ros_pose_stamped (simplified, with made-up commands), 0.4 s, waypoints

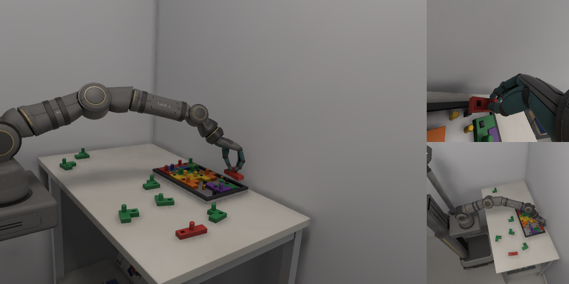R 702 -213 78, 11 -11 -99, 71 -68 15, 6, tips 13 30 105, 21 49 106, 6 49 105. Base. Camera -58 -972 435, 64 73 -25, 76 -64 7
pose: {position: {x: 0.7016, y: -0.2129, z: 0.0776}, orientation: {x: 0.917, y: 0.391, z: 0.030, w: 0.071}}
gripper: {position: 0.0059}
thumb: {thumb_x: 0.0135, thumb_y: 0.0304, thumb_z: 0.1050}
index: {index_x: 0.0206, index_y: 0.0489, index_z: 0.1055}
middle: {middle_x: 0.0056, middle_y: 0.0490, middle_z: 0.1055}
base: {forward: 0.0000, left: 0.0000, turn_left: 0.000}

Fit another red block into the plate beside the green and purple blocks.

pose: {position: {x: 0.7008, y: -0.2131, z: 0.0720}, orientation: {x: 0.903, y: 0.422, z: 0.018, w: 0.075}}
gripper: {position: 0.0000}
thumb: {thumb_x: 0.0143, thumb_y: 0.0377, thumb_z: 0.1029}
index: {index_x: 0.0197, index_y: 0.0449, index_z: 0.1042}
middle: {middle_x: 0.0054, middle_y: 0.0458, middle_z: 0.1043}
